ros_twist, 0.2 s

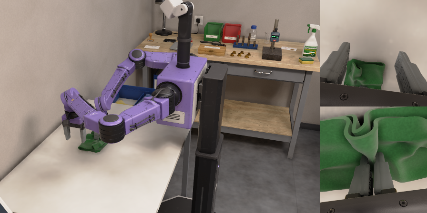R 473 113 166, 21 0 -98, 0 100 0, 9. L 468 326 284, 0 0 -100, 100 2 0, 71. Base. Camera -303 1505 1159, 26 -85 -46, -95 -30 2

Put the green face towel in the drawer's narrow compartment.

right_twist: {linear: {x: 0.004, y: -0.003, z: 0.061}, angular: {x: 0.00, y: 0.00, z: 0.00}}
right_gripper: {position: 0.001}
left_twist: {linear: {x: -0.008, y: 0.017, z: 0.022}, angular: {x: -0.20, y: 0.00, z: -0.01}}
left_gripper: {position: 0.071}
cmd_vel: {linear: {x: 0.000, y: 0.000}, angular: {z: 0.00}}
